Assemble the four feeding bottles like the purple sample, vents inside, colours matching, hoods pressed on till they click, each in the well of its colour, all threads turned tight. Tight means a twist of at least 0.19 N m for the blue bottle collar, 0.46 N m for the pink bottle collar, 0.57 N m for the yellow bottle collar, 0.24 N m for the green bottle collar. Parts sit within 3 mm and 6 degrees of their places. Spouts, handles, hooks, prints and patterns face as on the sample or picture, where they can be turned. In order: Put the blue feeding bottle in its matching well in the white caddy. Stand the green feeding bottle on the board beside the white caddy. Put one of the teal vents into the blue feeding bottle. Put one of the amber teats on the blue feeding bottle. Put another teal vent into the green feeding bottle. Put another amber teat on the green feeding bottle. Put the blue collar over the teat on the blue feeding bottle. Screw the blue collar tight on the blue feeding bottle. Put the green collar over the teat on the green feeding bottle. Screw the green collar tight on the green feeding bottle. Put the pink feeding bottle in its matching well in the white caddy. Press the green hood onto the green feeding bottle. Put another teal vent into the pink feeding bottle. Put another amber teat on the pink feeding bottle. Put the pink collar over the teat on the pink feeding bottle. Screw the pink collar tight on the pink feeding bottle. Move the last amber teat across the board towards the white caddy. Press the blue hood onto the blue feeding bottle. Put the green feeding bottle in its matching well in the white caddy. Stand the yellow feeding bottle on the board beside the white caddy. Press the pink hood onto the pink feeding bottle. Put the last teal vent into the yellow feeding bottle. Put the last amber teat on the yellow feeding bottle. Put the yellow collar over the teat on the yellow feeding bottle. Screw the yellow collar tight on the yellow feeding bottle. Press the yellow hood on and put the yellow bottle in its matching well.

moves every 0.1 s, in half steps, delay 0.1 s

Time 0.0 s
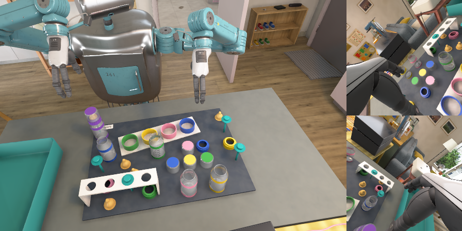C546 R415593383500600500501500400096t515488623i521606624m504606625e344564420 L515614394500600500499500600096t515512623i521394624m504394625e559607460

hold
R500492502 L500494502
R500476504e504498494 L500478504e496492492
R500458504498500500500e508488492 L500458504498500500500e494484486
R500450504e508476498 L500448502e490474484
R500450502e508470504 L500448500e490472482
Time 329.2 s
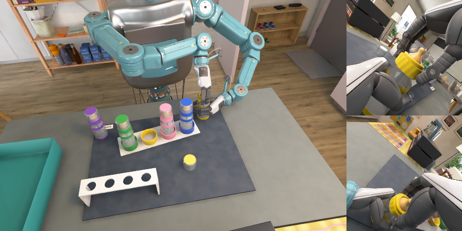C546 R525646420500600500500500400053t514511625i521579625m504579626e457597418 L515661421403516519519500598004t516470620i517446621m504456619e591629497

Rt501497500i500506500
Rt500501500i500501500 Lt502467487i503515494
R500500500500476500500e482490486
R502500500500434500500
R500500500500402500500
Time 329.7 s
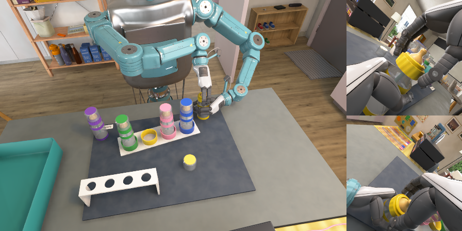C546 R525646420500600500521500402061t515509625i521585625m504584626e453596415 L515661421403515519519500598004t514470620i522447621m504456619e591629497

R500502500502392500500e415486451
R500500502502390500500
R500498502502388498500
R498498502500394498500
R500500500500402498500e458488485
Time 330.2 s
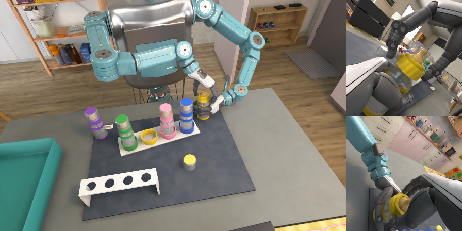C546 R525646420499600500593501463060t515509625i521584625m504584626e433594406 L515661421403516519519500598004t514470620i522447621m504456619e591629497

R502500500502410498500
R500498498502414500500
R498500498500414500500
R500500500500412498500
R500500500500406500500
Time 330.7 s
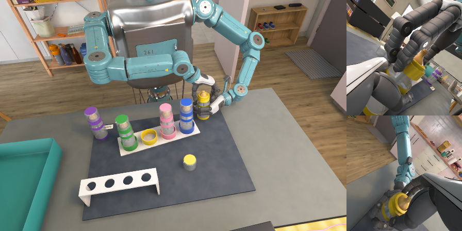C546 R525646420500600500592500540060t515509625i521584625m504584626e433597406 L515661421403516519519500598004t514470620i522447621m504456619e591629497

R500500500500400500500e571512529
R498500502500392500500
R498500502500402498500
R500502502500442500500
hold
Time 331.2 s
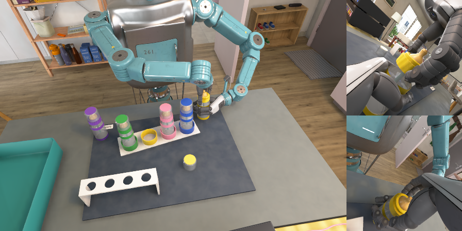C546 R525646421500600501535499594060t515509625i521584625m504584626e452599415 L515661421403515519519500598004t514470620i522447621m504456619e591629497

R498500498498498500500
hold
R500500498500500500500
Lt505467487
hold
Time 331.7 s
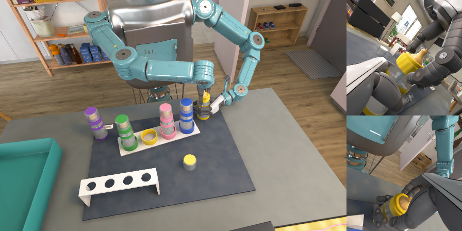C546 R524646420500600500534500594060t515509625i521584625m504584626e452599415 L515661421403516519519500598004t515470620i522447621m504456619e591629497

Rt500501500i500499500m500499500
Rt500505500i500495500m500495500
hold
Ri500495500m500495500
Rt500504500i500495500m500494500
Rt500504500i500495500
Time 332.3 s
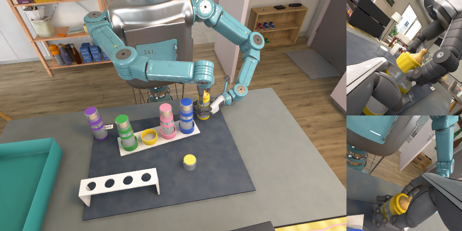C546 R524646420500600500534500594049t515514625i521578625m504578626e452599415 L515661421403516519519500598004t515470620i522447621m504456619e591629497

Rt500504500i500495500m500494500
Rt500508499i500495499m501497499
Rt502523495i499486497m501493497
Rt503537489i499477494m501488496
R500500500500502500500t503538488i499476494m500487496
R502500500500532500500t504539488i499473493m500485496e466498479
R502500500500574500500
R500500498500600500500
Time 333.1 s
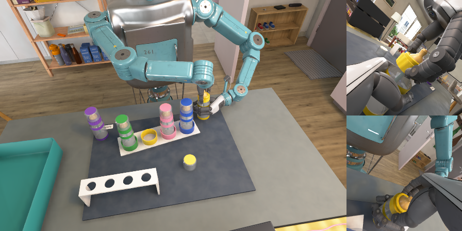C546 R525646420500600500548500588043t515517624i521576625m504575625e445599411 L515661421403515519519500598004t515470620i522447621m504456619e591629497

R500500498500604500500t504539487e417478461
R502500498500598500500
R502500498500590498500
R500502498500584500500e478468492
R500502500500584500500e492510498
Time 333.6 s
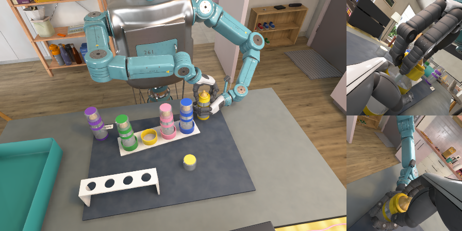C546 R525646420500600500598500520043t515517625i521575625m504574625e430591405 L515661421403515519519500598004t515470620i522447621m504456619e591629497

R502502498500590500500e508542504
R502500496500598500500
R502500496500606502500
R502500498500610502500
R500500498500612502500
